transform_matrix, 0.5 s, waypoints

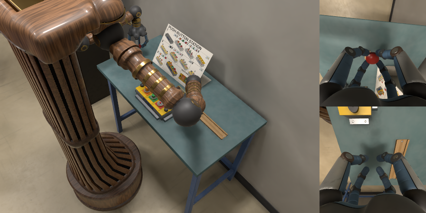R 396 -466 121, 0 0 -100, 63 -78 0, 39, tips 0 -30 179, 29 0 179, 0 29 179, -29 0 179. L 609 239 96, 2 -1 -100, 71 70 1, 35, tips 0 25 178, 26 0 178, 0 -29 178, -28 0 178. Base. Camera -415 -1074 1458, 43 45 -78, 73 -68 1
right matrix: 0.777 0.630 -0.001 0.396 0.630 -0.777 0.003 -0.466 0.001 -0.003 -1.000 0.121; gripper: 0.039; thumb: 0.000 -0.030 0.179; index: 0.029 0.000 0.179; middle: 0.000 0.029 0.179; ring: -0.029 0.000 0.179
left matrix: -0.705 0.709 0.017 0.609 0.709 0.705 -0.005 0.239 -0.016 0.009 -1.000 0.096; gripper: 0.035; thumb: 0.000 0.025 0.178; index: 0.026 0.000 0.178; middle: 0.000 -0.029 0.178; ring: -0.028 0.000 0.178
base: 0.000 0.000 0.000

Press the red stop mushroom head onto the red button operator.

right matrix: 0.777 0.629 -0.001 0.399 0.629 -0.777 -0.001 -0.533 -0.001 0.000 -1.000 0.117; index: 0.030 0.000 0.178
left matrix: -0.688 0.725 0.005 0.515 0.725 0.688 0.001 0.153 -0.003 0.004 -1.000 0.107; gripper: 0.020; thumb: 0.000 0.012 0.172; index: 0.007 0.000 0.168; middle: 0.001 -0.010 0.169; ring: -0.008 0.000 0.168
